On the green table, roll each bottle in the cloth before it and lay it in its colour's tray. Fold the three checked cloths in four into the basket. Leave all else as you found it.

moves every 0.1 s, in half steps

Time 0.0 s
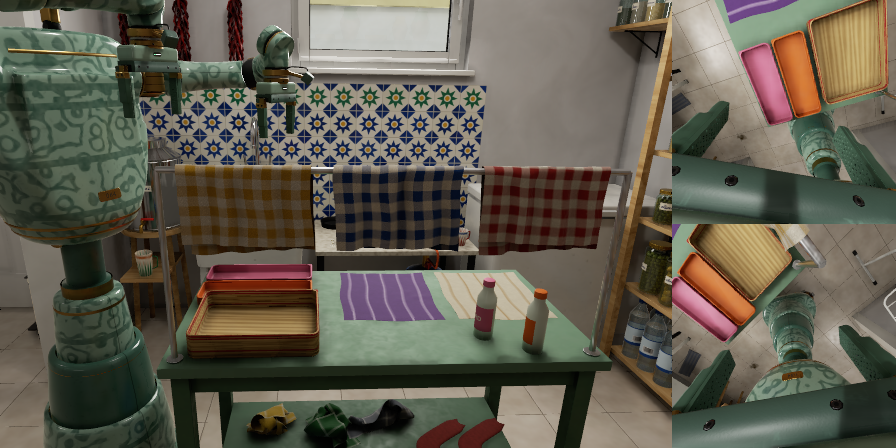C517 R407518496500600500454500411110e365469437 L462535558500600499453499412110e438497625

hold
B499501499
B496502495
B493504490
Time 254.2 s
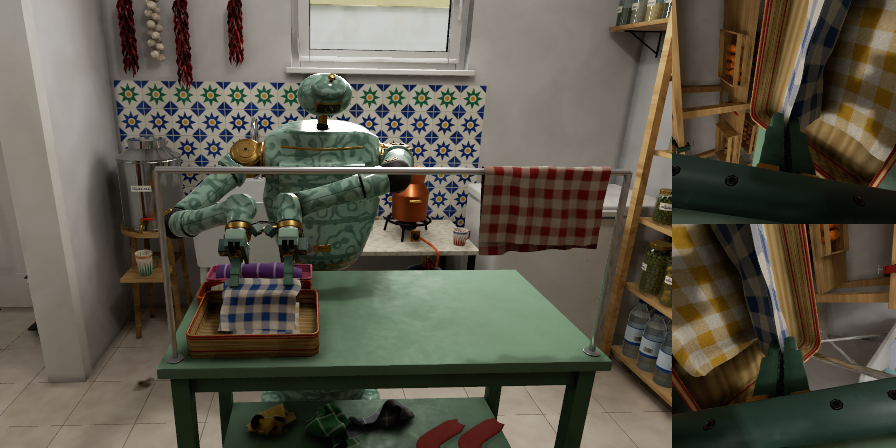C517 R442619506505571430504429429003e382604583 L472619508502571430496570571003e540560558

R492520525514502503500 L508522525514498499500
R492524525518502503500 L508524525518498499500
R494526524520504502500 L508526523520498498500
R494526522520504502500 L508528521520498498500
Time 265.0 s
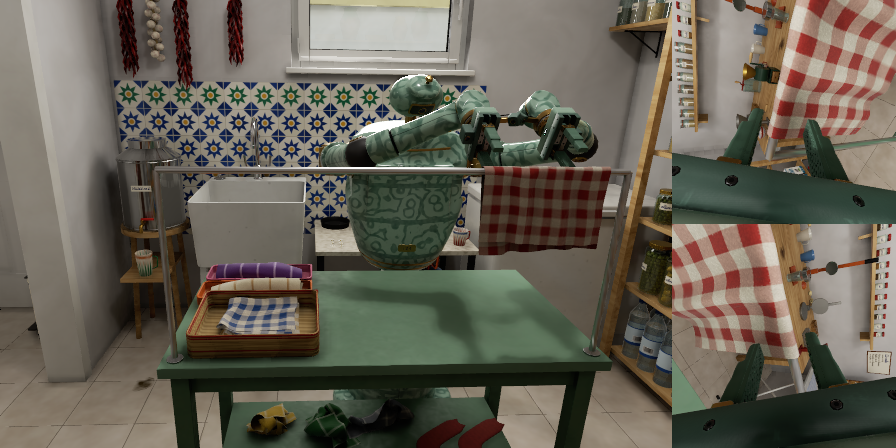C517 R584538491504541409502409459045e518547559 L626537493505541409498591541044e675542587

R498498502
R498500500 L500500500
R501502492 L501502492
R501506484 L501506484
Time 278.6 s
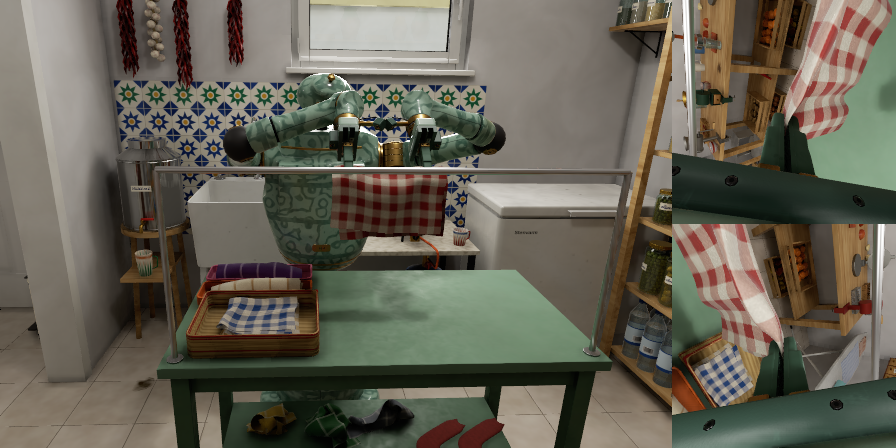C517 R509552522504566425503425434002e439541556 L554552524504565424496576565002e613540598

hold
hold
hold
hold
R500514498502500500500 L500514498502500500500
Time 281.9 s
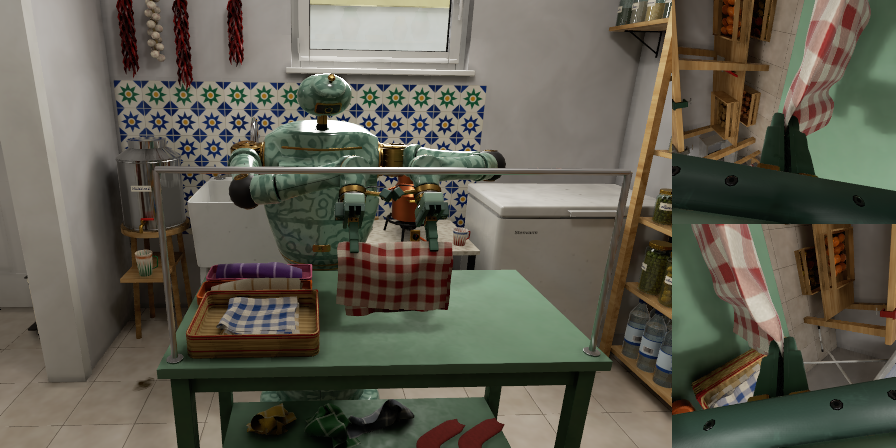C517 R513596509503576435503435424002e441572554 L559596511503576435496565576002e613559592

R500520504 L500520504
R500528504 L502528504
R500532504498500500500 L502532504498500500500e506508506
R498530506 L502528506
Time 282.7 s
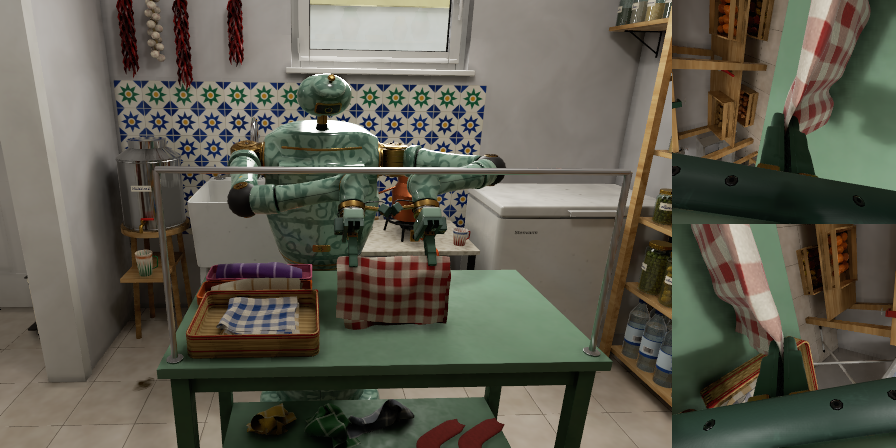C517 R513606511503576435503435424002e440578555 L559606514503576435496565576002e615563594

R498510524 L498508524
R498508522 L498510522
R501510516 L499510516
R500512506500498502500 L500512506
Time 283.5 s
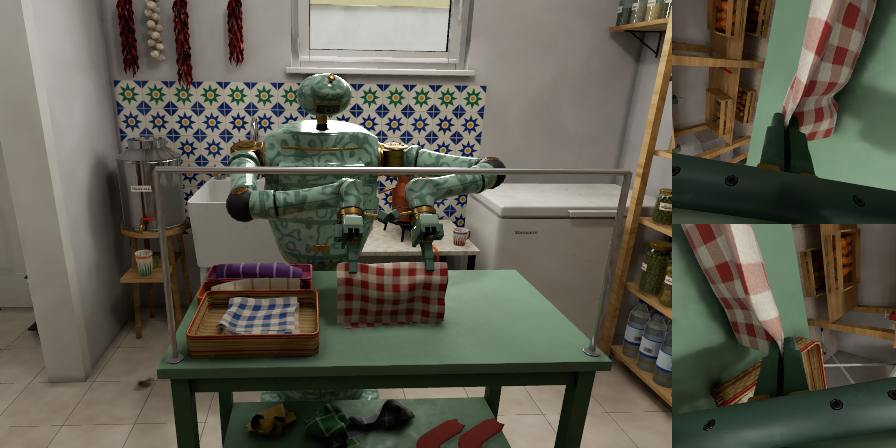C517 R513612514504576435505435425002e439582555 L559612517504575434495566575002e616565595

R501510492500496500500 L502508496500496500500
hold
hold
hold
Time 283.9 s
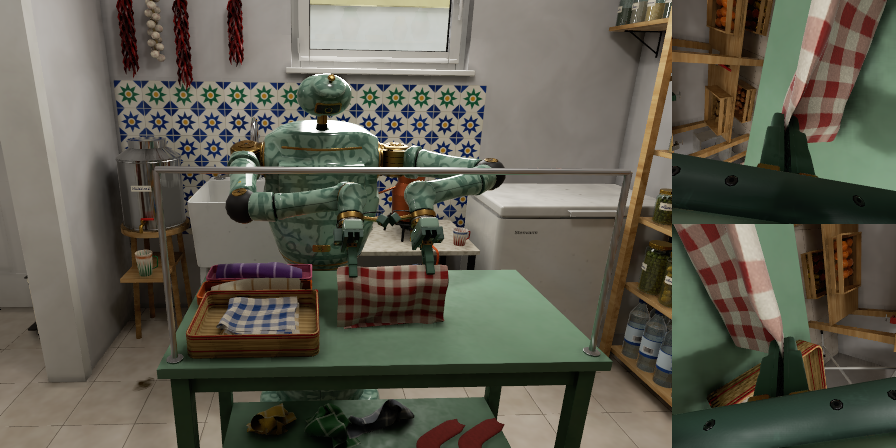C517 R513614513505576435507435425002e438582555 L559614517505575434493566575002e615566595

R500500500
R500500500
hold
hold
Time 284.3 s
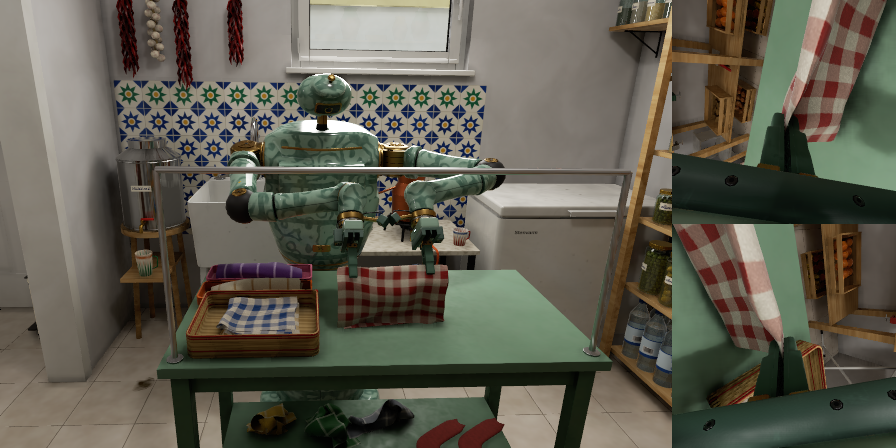C517 R513614513505576435507435425002e438582555 L559614517505575434493566575002e615566595

hold
hold
R499504512 L499506512502500500500
R498510522504498500500 L496512526504498500500
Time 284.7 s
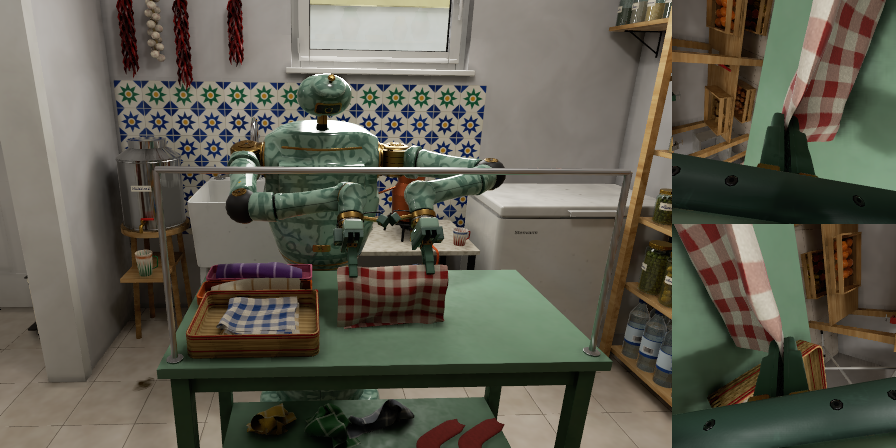C517 R513614513505576435507435425002e438583556 L559614517505575434493566575002e616566595

R496514528506496500500 L495514534504496500500
R496516532 L495516538506496500500
R495520534504498500500 L497518538506498500500
R498520532506498500500 L497518538506498500500
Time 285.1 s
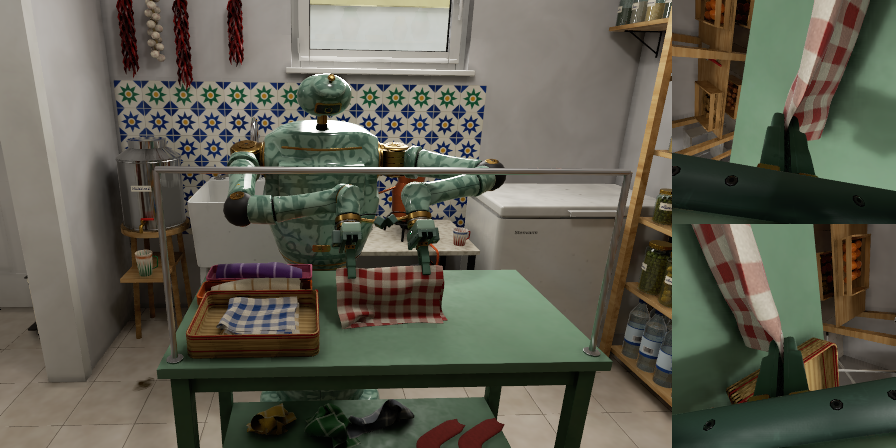C517 R512618520507578437508437423002e436585556 L558618525506578438491563577002e617567597

R498520530506498500500 L495520536506496500500
R496522530506498500500 L495522534
R496522530506496500500 L496522532506498500500
R496522528506496500500 L496524532506498500500
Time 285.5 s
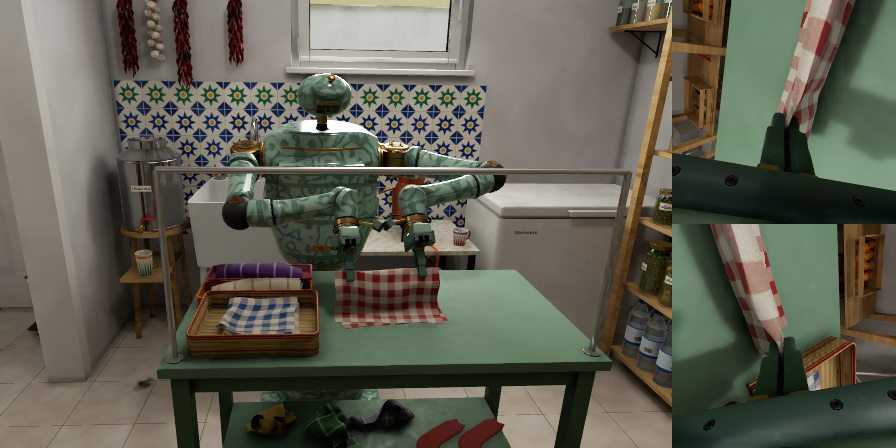C517 R512623527508580441510441420002e435588557 L557623533507580441489559580002e617569598

R496524528506498502500 L496524532506498500500
R498526528506498502500 L496526530506498500500
R498524526506498500500 L496524528506498500500
R496524524506498500500 L496522528506498500500
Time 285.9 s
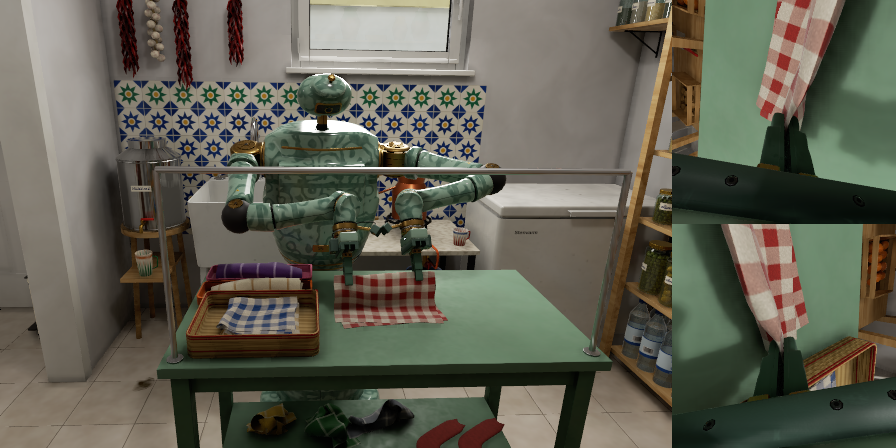C517 R511629533508583445512444418002e434591558 L557629539508583445488556582002e618571599

R496524524506498500500 L496524528506498500500
R496524524506498500500 L496524526506498500500
R496524524506498500500 L496524526506498500500e500504500
R496524524506500500500 L494524526506498500500e500502498
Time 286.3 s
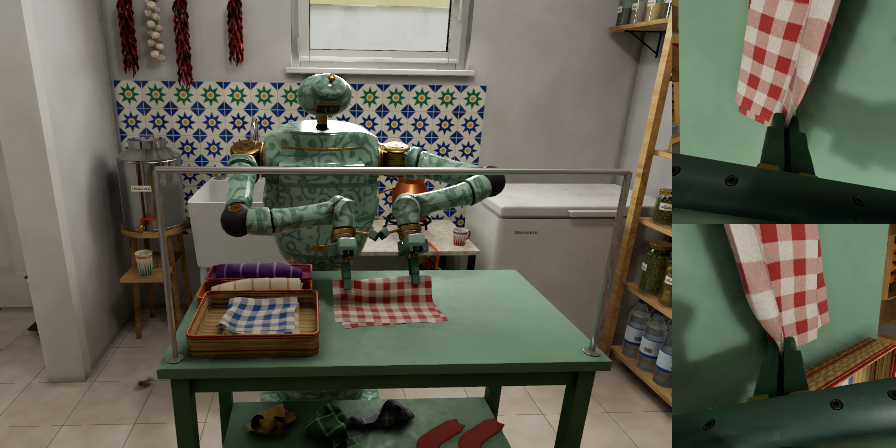C517 R510634538509585449514448416002e433594559 L556634545508585448486552584002e617573599

R496524524506500500500 L494524526506500500500
R496522522506498502500 L496522524506500502500
R496520520506498502500 L498520522506498502500
R499520518506498500500 L496518520506498500500
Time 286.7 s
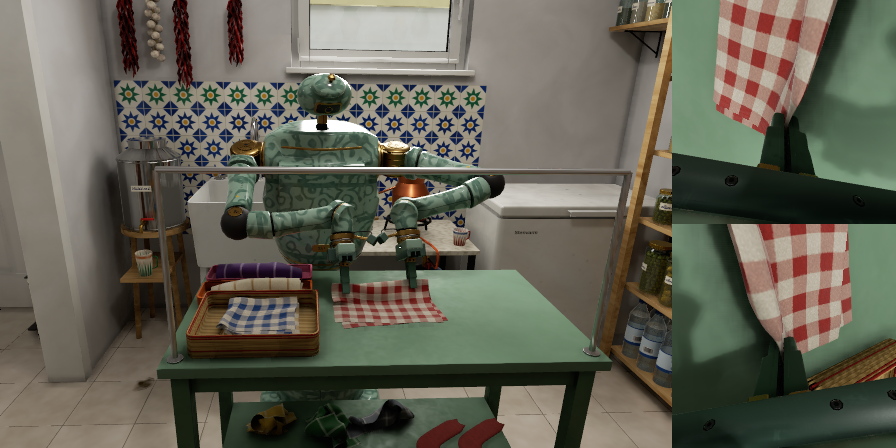C517 R510639542508587452515451414002e433596560 L555639549508587452485549586002e617574600

R499516516506498500500 L497514518506498500500
R497512512 L497512514
R500506506502500500500 L499506508502500500500
R500500502
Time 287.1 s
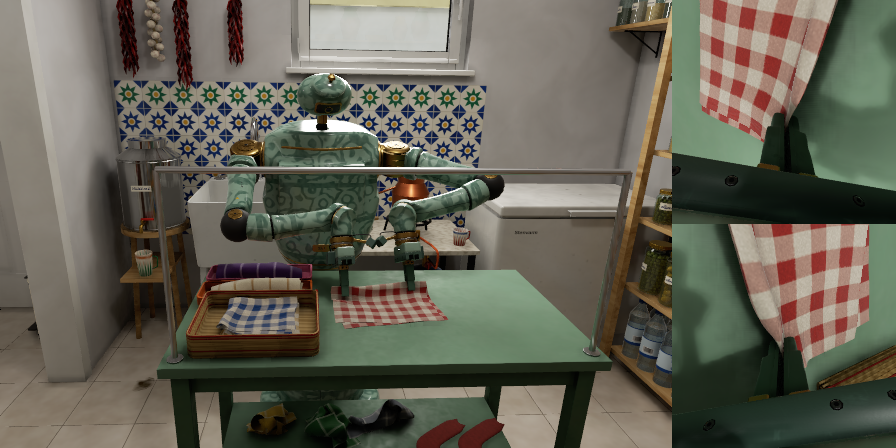C517 R509642545508589455516454413002e433598561 L555642553508589455484546588002e617575600

hold
hold
R500500502502500500510 L500498500500500500510
R500498502502500500519 L500498502502500500520
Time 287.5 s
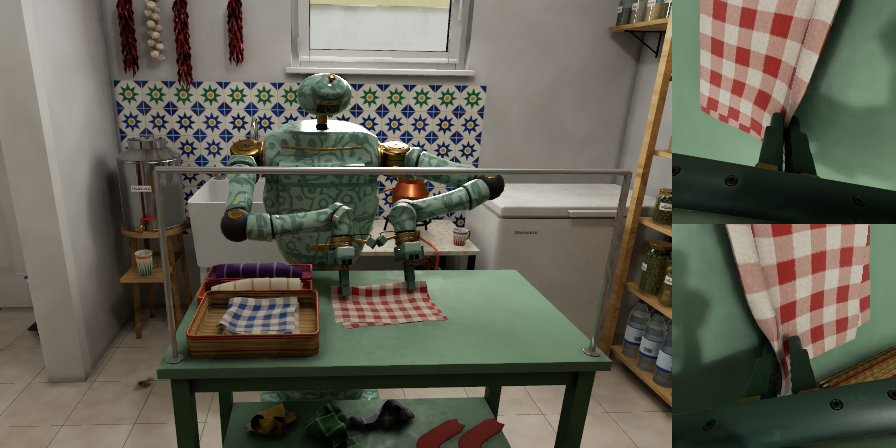C517 R509642545508589456516455412013e433598561 L555642553508589455484546588004e617575600

R500498504502500500500 L500498504
R500498506502500500500 L500498506502500500500
R497498512504500500500 L497498510504500500500
R497496516506502500503 L497496514506502502500
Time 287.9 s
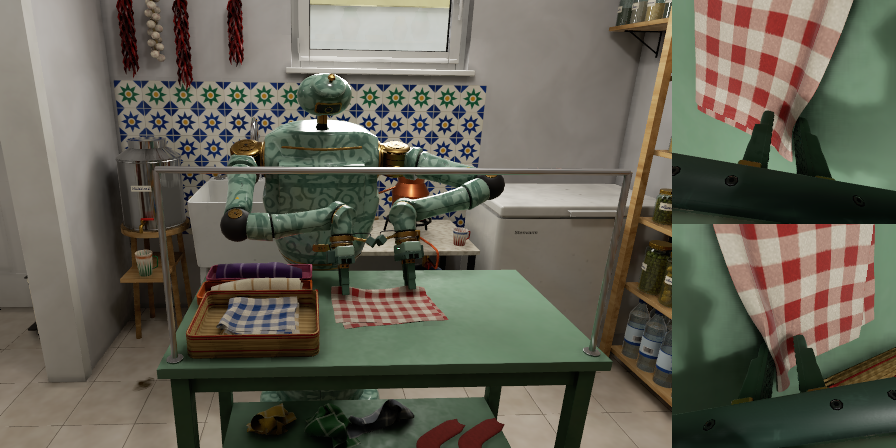C517 R509642546508590458516457411021e432598561 L554642554508590457484543589022e617575600

R496496522506502502500 L496496520506502502500
R496494526506502502500 L496496522506502500504
R496492524506502500500 L496494520506502500500
R497490518506504500503 L497490514508502501500
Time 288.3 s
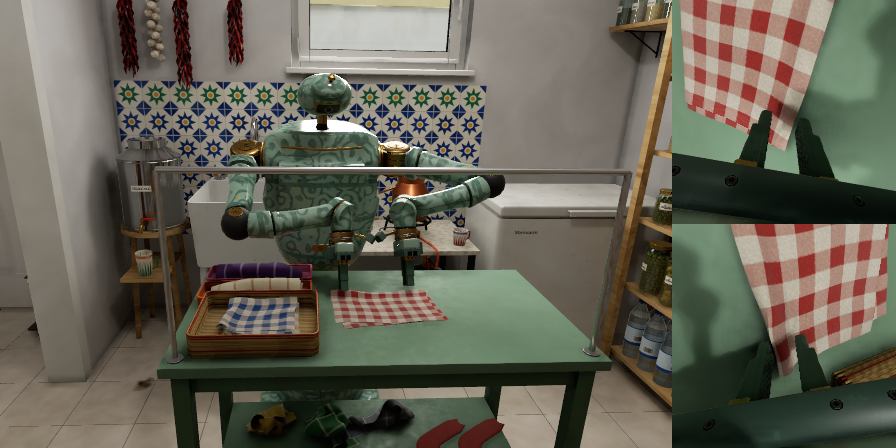C517 R508641551506592462514462409027e433596560 L554641559506592462486538591026e618574601

R499484512510506501500e506490496 L500482504510504501500
R501474508514506501500e508484495 L502474498514506503504
R502470506516506503500 L504472496516506503500
R502472504516506503500 L502474496514506501500
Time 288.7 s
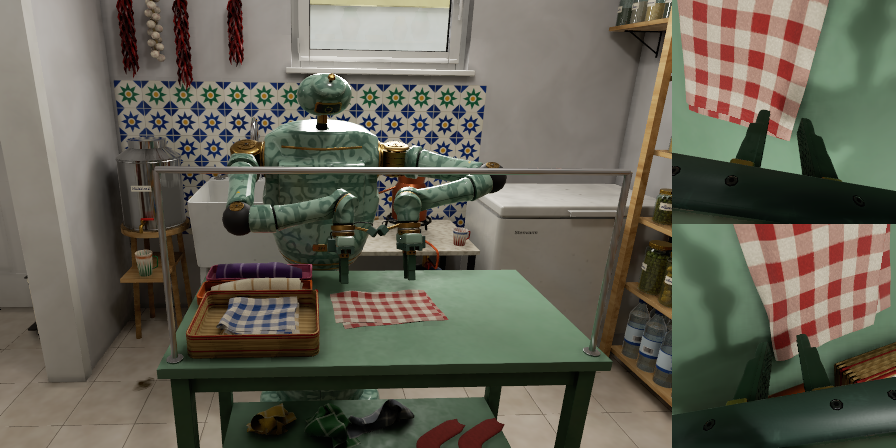C517 R508635553503596472511472405027e435593559 L554635558503596471489529595030e619570601

R502484504 L500482496510504501500
R500494502502502500503
hold
R500498500 L500500502
hold
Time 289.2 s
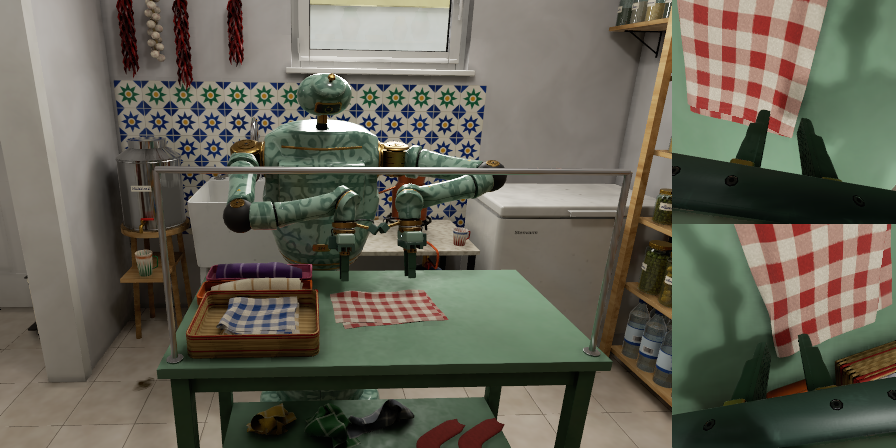C517 R509634553502597474509474404030e436590558 L554634558502597474490526596030e619568601

hold
R504498500504514498504 L497496490502514498505
R508496503506528496509 L494494477506530498510
R512494503508534499500 L492494467508534499500
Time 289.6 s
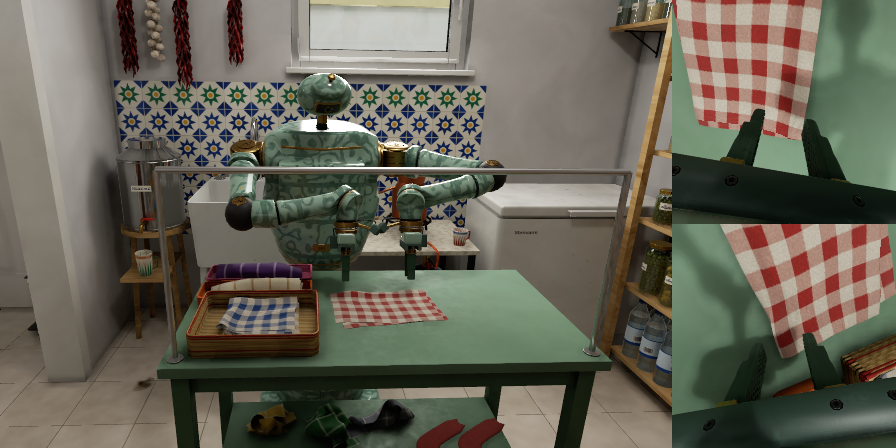C517 R510633554500597477496477403039e437589557 L553633554500597477504523597040e618568599

R514492503508534499505 L493492463508534499505
R516490505508534497500 L491490459508534499500
R518490505508534497505 L489490457508534499505
R518490503506532496500e522488500 L489492455508534497500
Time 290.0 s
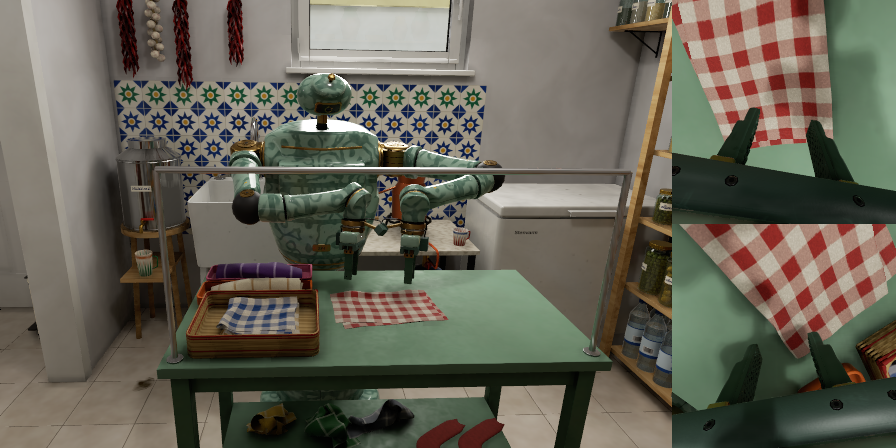C517 R513632554497599483473483405049e442584557 L552631546497599483527517595050e615567594

R518490503506532498505e522490502 L491492455506534496505
R518492503508534499500 L489490457506534498500
R520492505508534497505 L489492459508532499505
R520494505508534497500 L489494465508532499500
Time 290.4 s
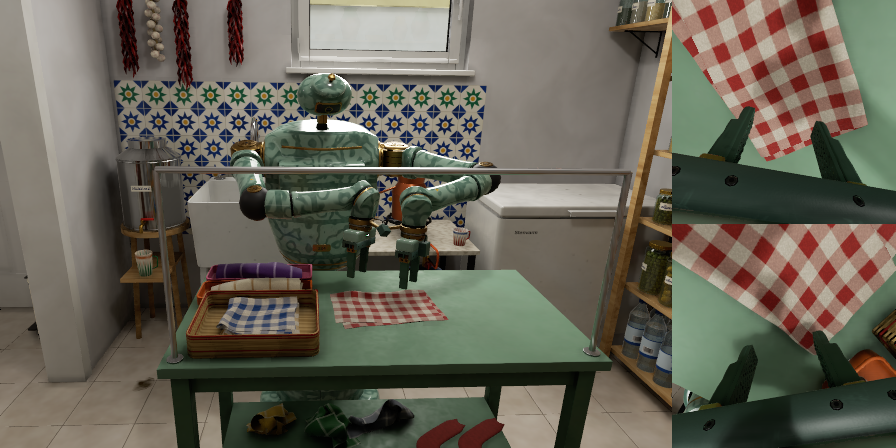C517 R517630555495599490449489415059e447581557 L549630537495599491551510586060e609567586

R520496504506532496503 L488496469506534498503
R520500502504532496500 L488500473504534498500
R522502502502534496503 L486502477502532496503
R522506498502532498500 L484506479500532496500
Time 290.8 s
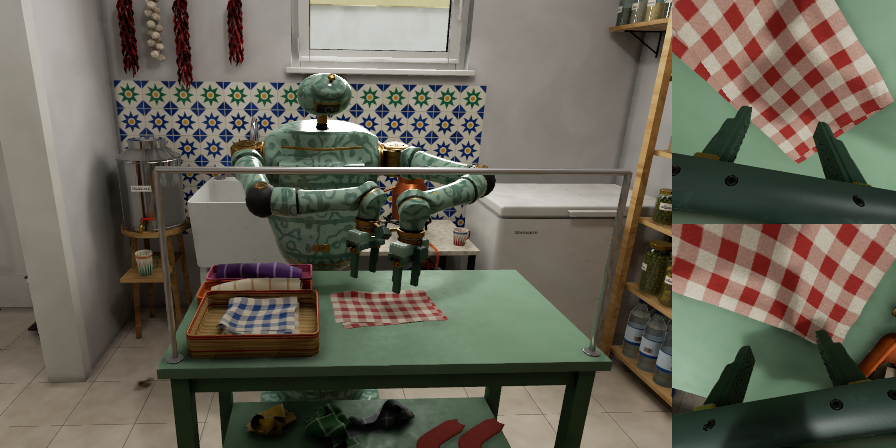C517 R523630555496600496426494433065e451579558 L546630530496600496573505568066e603568580

R524508498500532498503 L482508479500534498503e476502478
R524510496500532496500 L482510479500532498500
R525510494500532496503 L481510481500532498503
R525512494500534496500 L481512483502532498500
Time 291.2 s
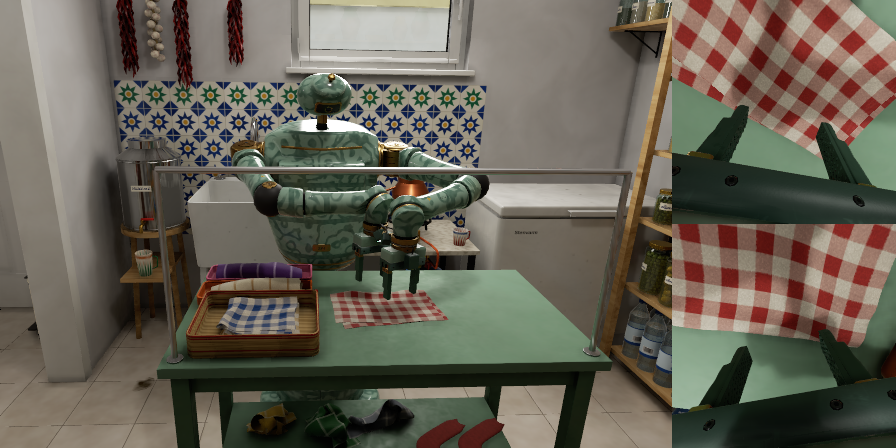C517 R527632554497600498413496450071e456578559 L542632526497600498587504550072e598570575

R525512494500532496503 L483510483500532498503
R521512494502532496500 L485510487500534498500
R518510495502532498503 L485510489500534498503
R516508497500532498500e513510509 L487508489500532498500
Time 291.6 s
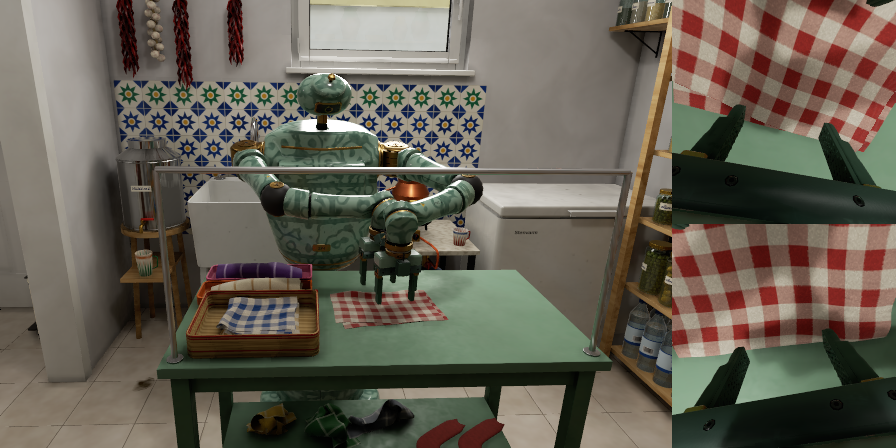C517 R533635553498600500403498477077e461579561 L538635522498600500597502523078e592573572

R512504499500530496500e508508505 L491506491500530496500
R506502498500518498500 L496502498500518498500
hold
L500498502500500500500
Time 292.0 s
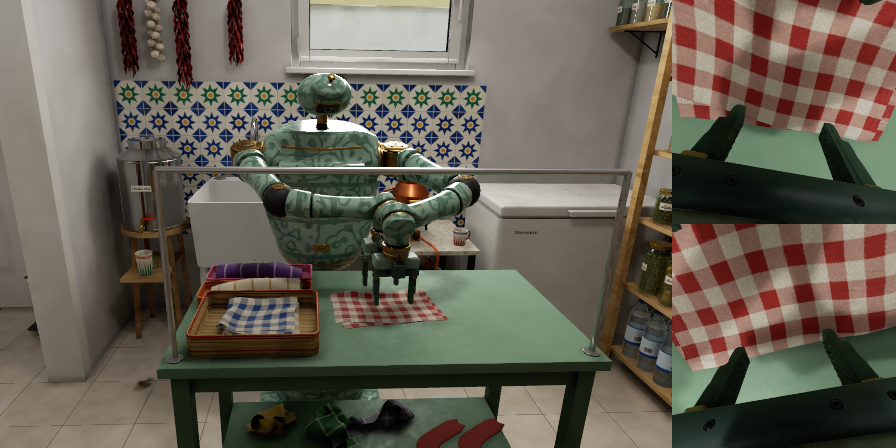C517 R534636552499600500401499488077e462580562 L538636521500600500599500512078e590574571

hold
R498500500 L498502500
R498512500 L496516502
R496528500 L492528501500498500500
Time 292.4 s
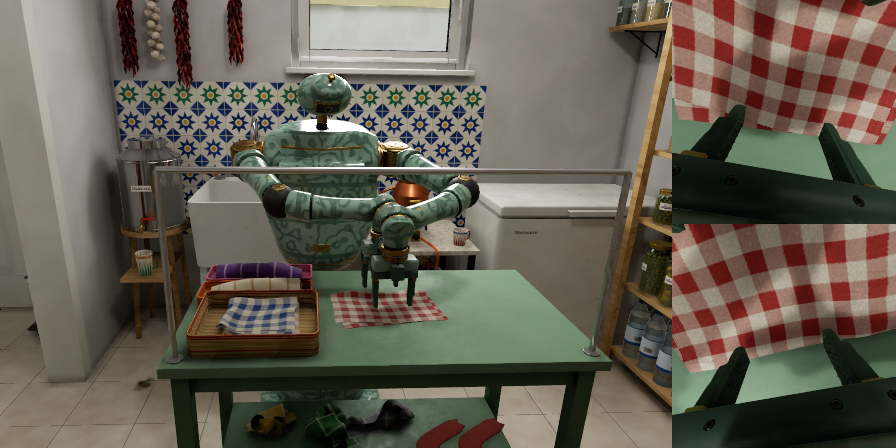C517 R534638552500600500401500488077e462581562 L537638521500600500599500512078e590574571

R496534500500498500500 L492534501
R496530500 L492532501500498500500
R498522502 L496522502
R498516502 L498516502
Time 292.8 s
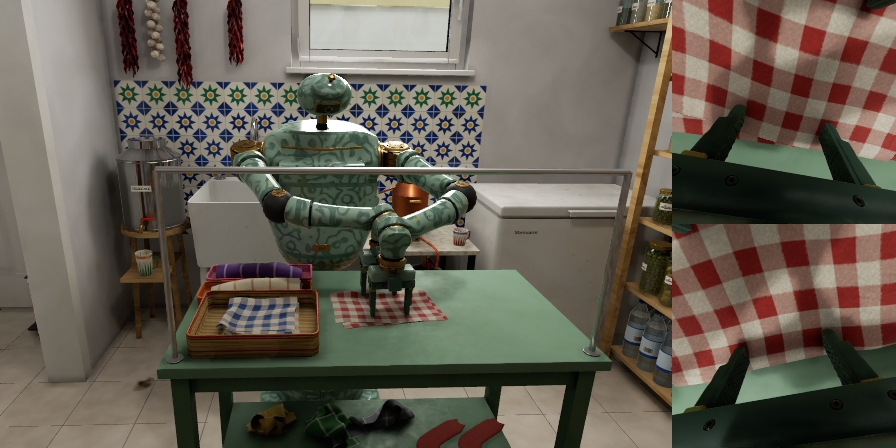C517 R533644552500600500401500487077e462585563 L536644521500600500599500513078e588578570

R500512500 L500510502
R500508500 L500508502
R500506502 L500506500
R500508502 L500504500
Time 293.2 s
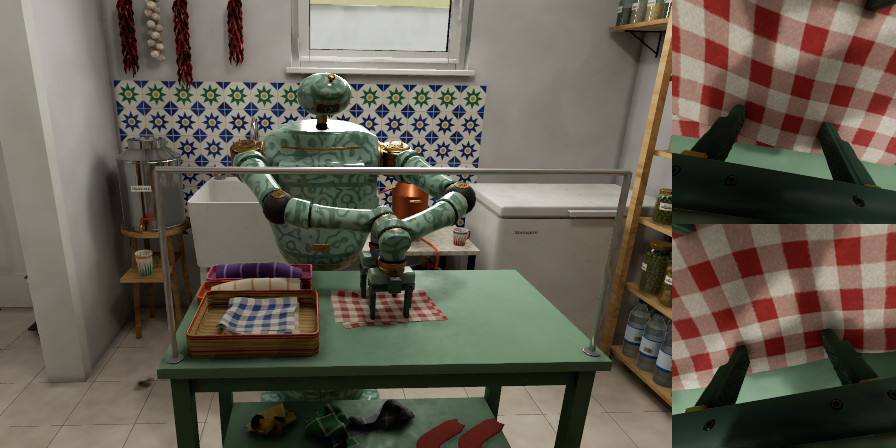C517 R533645552500600500401500487077e462586564 L536646521500600500599500513078e588579571

hold
R500508502500498502500
hold
hold
R500508502500500502494 L500506502500500500494
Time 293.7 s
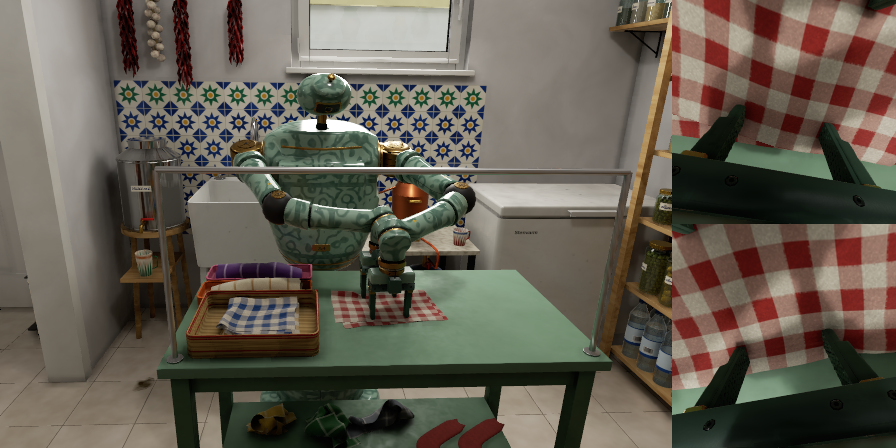C517 R533645552501600500401501487077e461586564 L536646521499600500599501513076e588579571

hold
R498508500
hold
R498508500500500502494 L502504500502500500494
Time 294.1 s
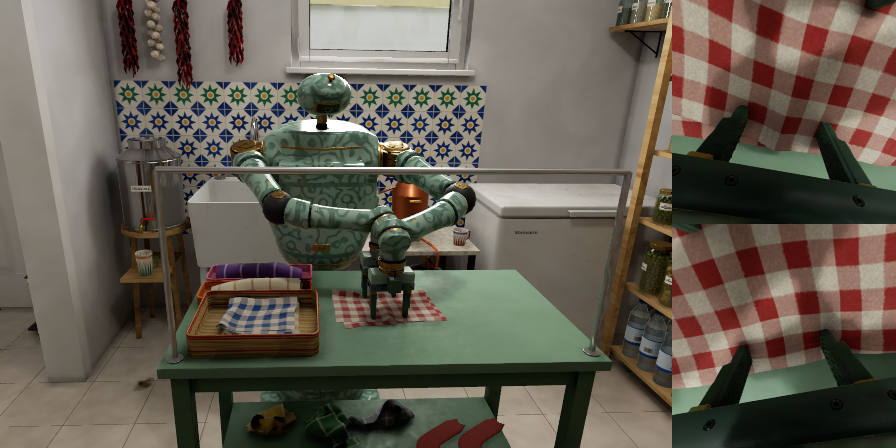C517 R534645552501600500401501487066e462586564 L536646521499600500599501513067e588580571

hold
hold
hold
R498508500502500502494 L502506500500500498494
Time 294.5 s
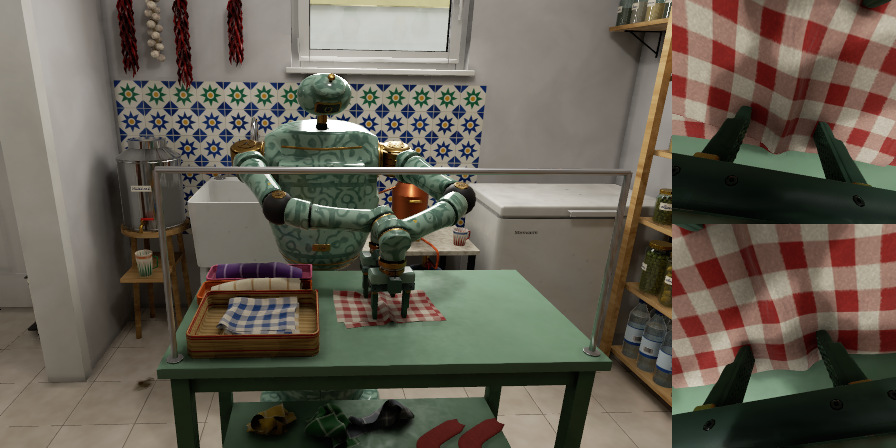C517 R534645552501600500401501487060e462586564 L536646521499600500599501513061e588580571

hold
hold
hold
R498508500500500502494 L502506502500498500494
hold
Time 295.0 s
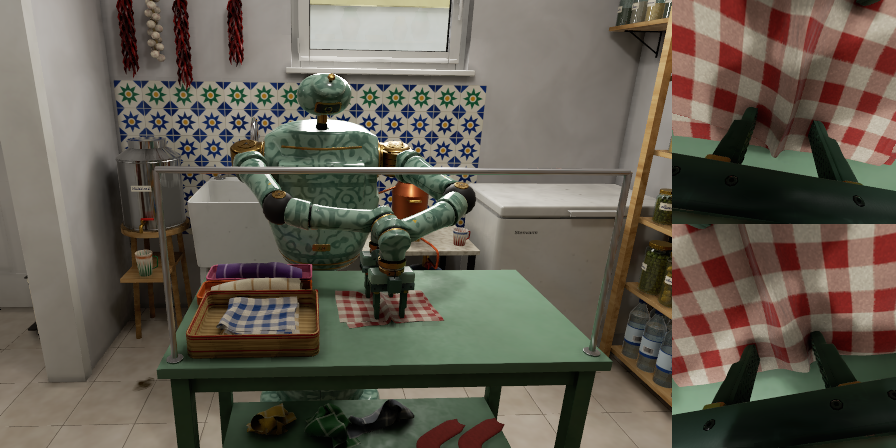C517 R534645552501600500401501487055e462586564 L536646521499600499599501514055e588580571

hold
hold
R496508500500500502494 L500504500502500500494
hold
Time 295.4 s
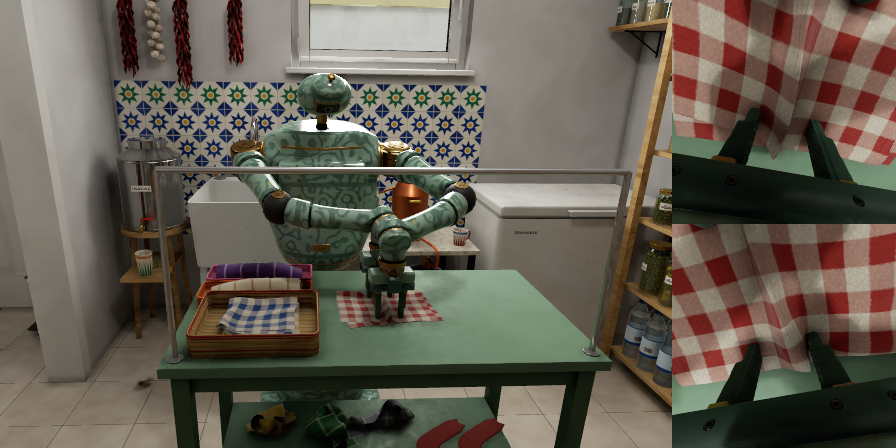C517 R534645552501600500401501487049e462586564 L536646521499600500599501514049e588580571

hold
hold
R498508500500500502494 L502506500500500498494
hold
hold
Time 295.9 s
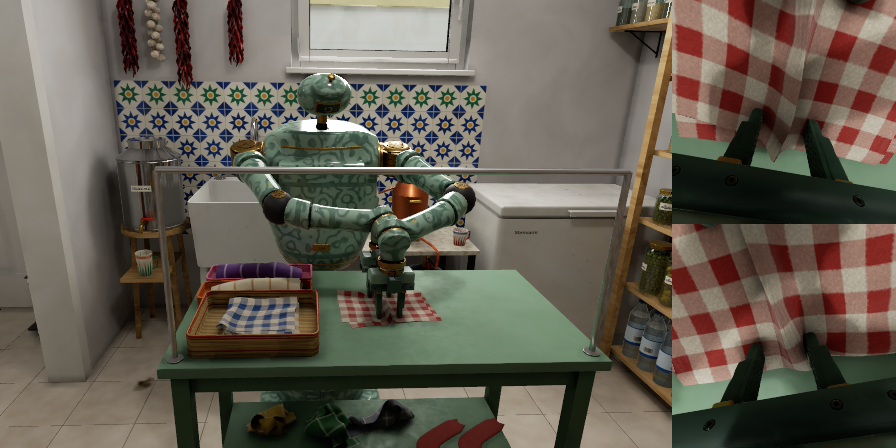C517 R534645552501600500401501487044e462586564 L536646521500600500599500514043e588579571

hold
R498508500500498502494 L502506500502500500495
hold
hold
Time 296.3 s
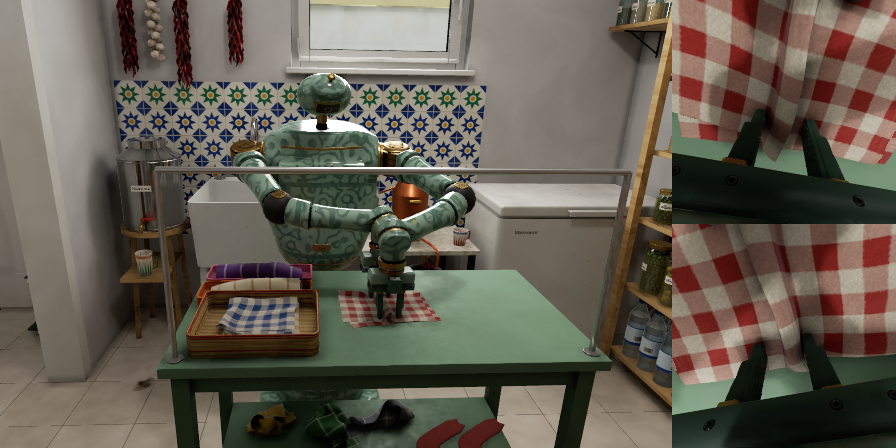C517 R534645552500600500401500486038e462586564 L536646521499600500599501513039e588580571

hold
R496508500500500502494 L502506500500500500494
hold
hold
hold
